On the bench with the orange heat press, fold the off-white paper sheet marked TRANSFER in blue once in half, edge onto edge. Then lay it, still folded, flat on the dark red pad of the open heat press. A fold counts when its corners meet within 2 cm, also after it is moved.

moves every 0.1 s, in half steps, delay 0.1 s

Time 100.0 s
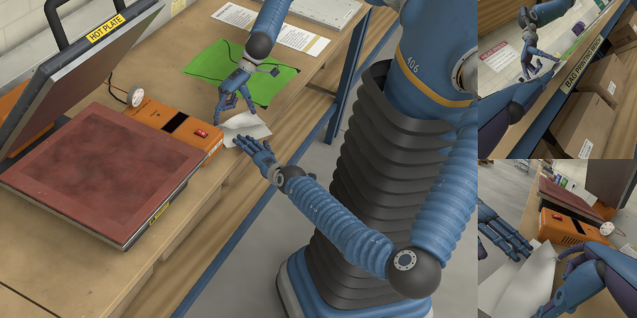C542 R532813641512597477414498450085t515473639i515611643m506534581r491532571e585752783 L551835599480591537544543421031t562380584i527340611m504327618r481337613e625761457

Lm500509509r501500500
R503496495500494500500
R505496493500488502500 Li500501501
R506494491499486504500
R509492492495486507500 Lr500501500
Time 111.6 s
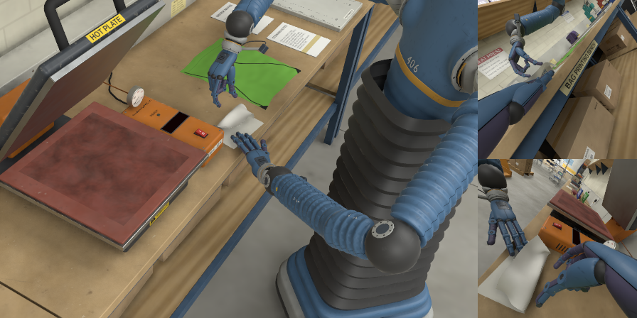C542 R523802649516598487434501425037t516504643i515578642m506535580r491532571e582740785 L547836601483590541533544417031t562380584i527340611m505328618r482337613e609745461

R488518490501494506500t499501500m500499500r500499500 L491506506489512496500m501513513
R494516491501494504500r500500501 L493506506489510496500r499500500
R504510489r500501500 L496508503i501500500
R512506489
R514502489 Lm500514514
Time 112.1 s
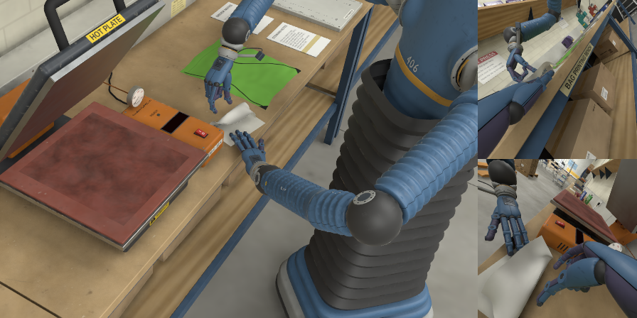C542 R521807646514598489437500422036t515505643i515577642m506535580r491532571e580744782 L544836602486590542527544414032t562380584i527339611m505328617r482337612e597731467

R514500491
R512498491 Lm499514514r500501500
R511498492
R511498492
R511498492
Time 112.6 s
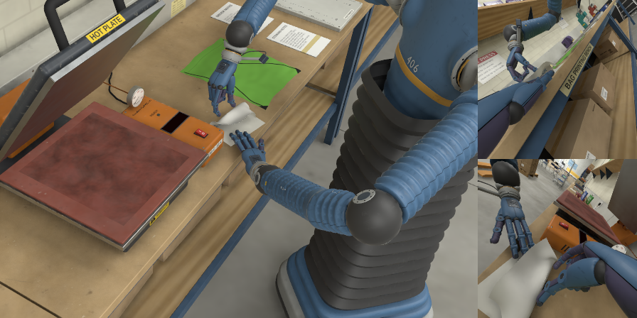C542 R524807644514598489437500422036t515505643i515577642m506535580r491532571e580745781 L544836602486590542527544414032t562380584i527339611m505327617r482338612e597731467

R511496492
R511496492 Li500501501
R511496492 Lm499514514r500500501
R511498492 Lm498514514
hold
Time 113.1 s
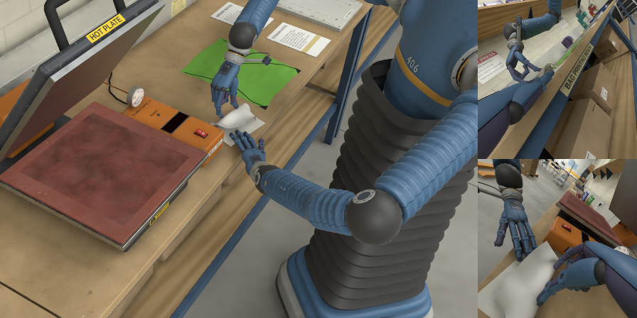C542 R526807642514598489437500422036t515505643i515577642m506535580r491532571e579746781 L545836602486590542527544414032t562380584i527339611m505327617r482337612e597731467

hold
Lm498515514
hold
R500494500
R496488503
R497482505502500502500
R498476502e494488499
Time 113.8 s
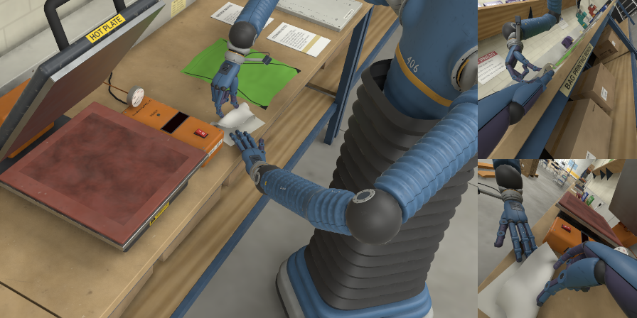C542 R526806643513598489437500422036t515505643i515577642m506535580r491532571e579746781 L545836603486590542527544414031t562380584i527339611m504328617r481337612e597731467

R504472497503500504500
R509468492503500504500
R518470486503500504500 Lm498514514
R525478481503500505500
R532488477506500507500
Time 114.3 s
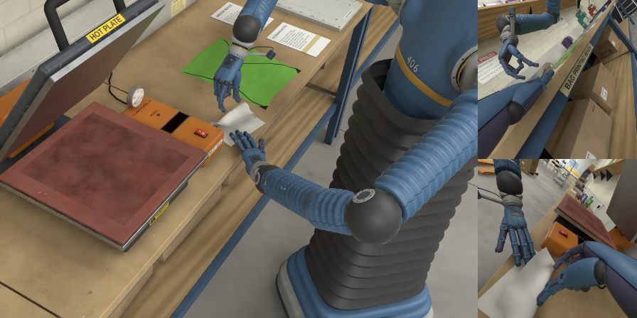C542 R528800641510599491437500422036t515505643i515577642m506535580r491532571e577744780 L545836603486590542526544414031t562380584i527339611m504328617r481337612e597731467

R535494474506500507500
R535498472505500505500 Lr501501500
R535498472505500505500
R535500472505500505500
R534502475503500505500
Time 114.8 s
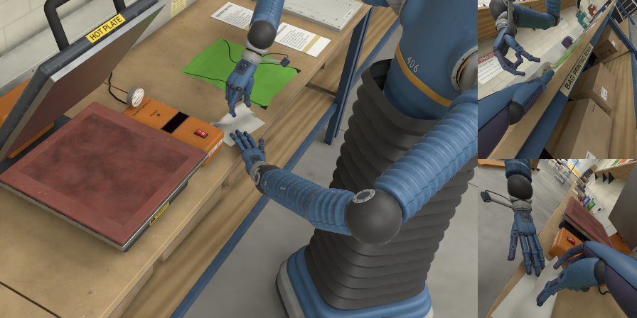C542 R536799635505600496437500422036t515505643i515577642m506535580r491532571e574748776 L545836603486590542526544414031t562380584i527339611m504328617r482338612e597731467

R530508477503498505500
R519516486503500505500 Lr500500501
R511522492503500504500
R505524497503500504500
R502522500
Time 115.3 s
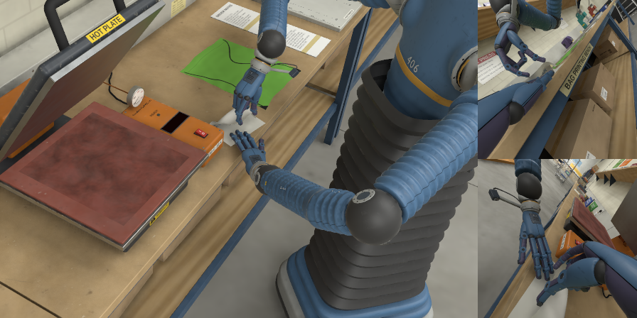C542 R541805631501600499437500422036t515505643i515577642m506535580r491532571e573754772 L545836602486590542526544414031t562380584i527339611m504328617r482337612e597731467

R496520503502500502500
R491514508 Lr499500500
R486504511
R484494512 Li501501501m498515515
R484486512
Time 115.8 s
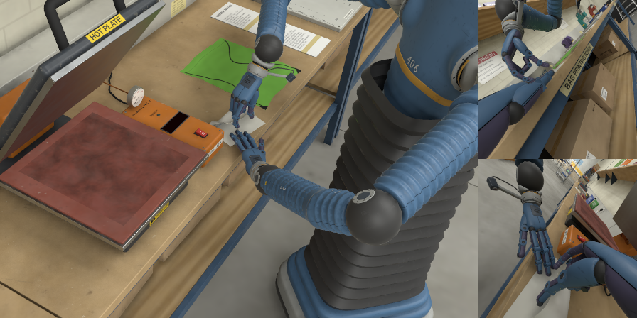C542 R538808633500600500437500422036t515505643i515577642m506535580r491532571e574755773 L545836603486590542526544414031t562380584i527339611m504328617r481337612e597731467

R484482512
R484480513
R488482511
hold
Lm498515514
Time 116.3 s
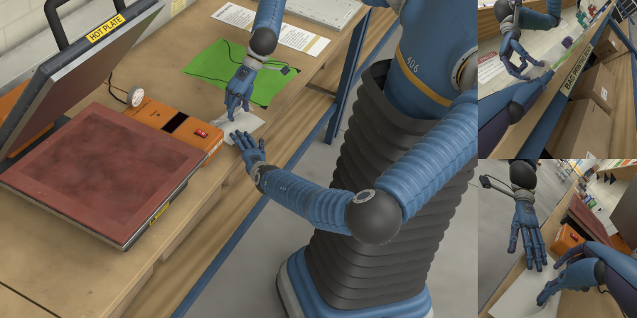C542 R534804636500600500437500422036t515505643i515577642m506535580r491532571e574751775 L545836603486590542526544414031t562380584i527339611m504328618r481337612e597731467

hold
hold
R495490505
R488482511
R482480514 Li500500501
R481484516
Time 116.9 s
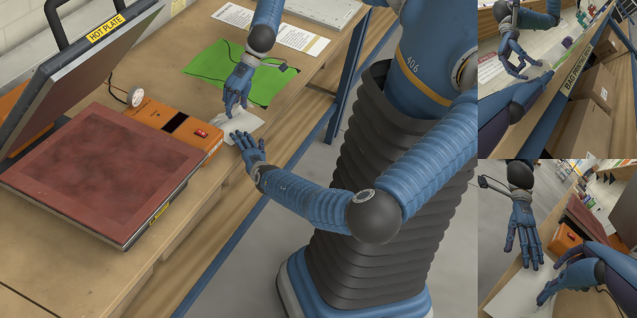C542 R532802638500600500437500422036t515505643i515577642m506535580r491532571e575748777 L545836603486590542526544414031t562380584i527339611m504328617r481337612e597731467

R479486517
R477486517 Li499500500
R477488517 Li500499498
R477490519
R477494519500500502500 Li500501500
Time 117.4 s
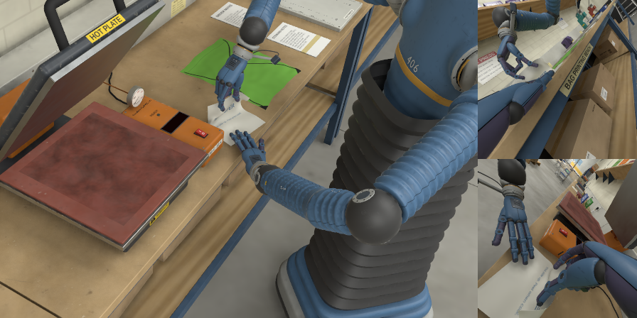C542 R526800643500600500437500422036t515505643i515577642m506535580r491532571e576745779 L545836603486590542526544414032t562380584i527338610m504328617r481337612e597731467

R479500517
R479506517
R479510517
R479512517 Lm499515515
R479512517
